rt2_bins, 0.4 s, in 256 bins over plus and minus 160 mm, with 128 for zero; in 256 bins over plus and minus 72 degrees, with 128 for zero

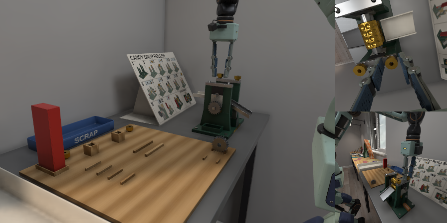R 436 -393 207, 0 0 -100, 100 0 0, 36. Base. Camera 150 548 312, 47 -84 -28, -87 -49 3

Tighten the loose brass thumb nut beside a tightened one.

0 128 128 128 128 128 129 230 128 128 128
